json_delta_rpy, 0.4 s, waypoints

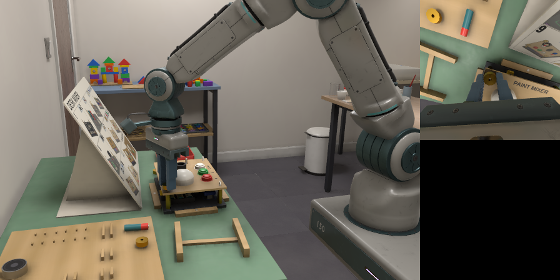R 523 -151 77, 1 0 -100, 37 -93 0, 23. Base. Camera 640 666 423, -25 -93 -29, -97 26 0

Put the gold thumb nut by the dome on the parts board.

{"arm": {"position": {"x": -1.1, "y": -0.8, "z": -0.2}, "rotation": {"roll": -0.4, "pitch": 0.5, "yaw": 55.6}, "grip": 0.00}, "base": {"forward": -0.1, "left": -0.2, "turn_left": 0.0}}
